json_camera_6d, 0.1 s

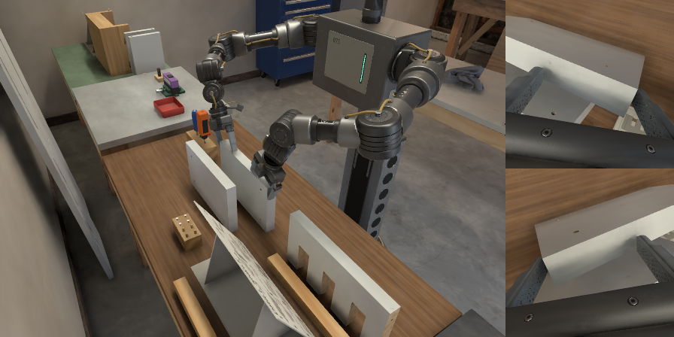R -96 -82 1375, 23 94 24, 46 11 -88, 110. L 32 44 1202, -21 52 83, 48 79 -38, 110. Base. Camera 937, -1 -81 -59
{"right": {"position": [-0.096, -0.082, 1.375], "rotation": [0.859, -0.310, 0.408, 0.460, 0.114, -0.881], "gripper": 0.110}, "left": {"position": [0.032, 0.044, 1.202], "rotation": [0.854, -0.316, 0.413, 0.477, 0.793, -0.379], "gripper": 0.110}, "base": [0.000, 0.000, 0.000]}

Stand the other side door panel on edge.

{"right": {"position": [-0.093, -0.080, 1.373], "rotation": [0.856, -0.311, 0.413, 0.452, 0.062, -0.890], "gripper": 0.110}, "left": {"position": [0.031, 0.042, 1.205], "rotation": [0.855, -0.314, 0.413, 0.463, 0.820, -0.336], "gripper": 0.110}, "base": [0.000, 0.000, 0.000]}
